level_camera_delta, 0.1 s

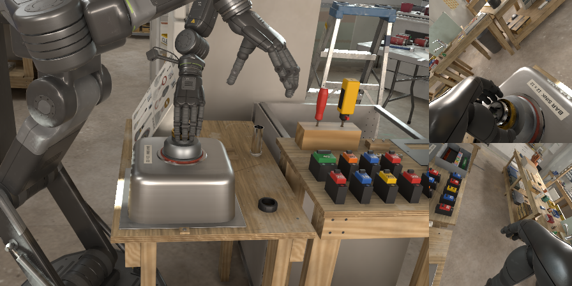R 106 232 814, 0 100 0, 95 0 -30, 96, tips 15 -12 123, 21 106 124, 4 106 125, -13 107 122, -28 104 102. L -54 428 1027, 0 100 0, -1 0 100, 63, tips 15 -8 125, 21 -85 126, 4 -86 126, -13 -86 121, -28 -89 109. Base. Camera 623, 3 41 91, 100 -7 0

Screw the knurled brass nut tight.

R500500500500500500500 L500500497500467501501t500500500i500500500m500500500r500500500l500500500 B500500500
